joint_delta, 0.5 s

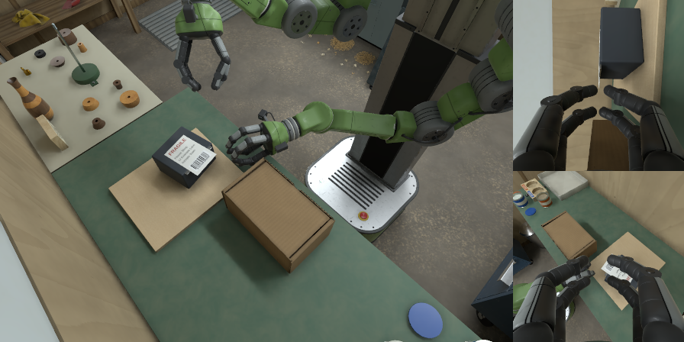R joints 17 12 87 40 104 -149 109, 594 -196 1140, 42 52 -75, 77 -63 0, 26, tips 18 -21 147, 18 21 147, -18 21 147, -18 -21 147. L joints -43 -9 31 80 -57 -34 71, 599 -135 948, 96 -29 -1, -1 0 -100, 8, tips 18 14 143, 18 -9 142, -18 -10 142, -18 9 142. Torso joints 641. Base. Camera 828 266 1610, -31 -41 -86, -75 66 -5

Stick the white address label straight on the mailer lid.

Rt500500500i500500500m500500500r500500500 L504513493489494502508522t500508503i500486505m500487505r500515505 B500500500
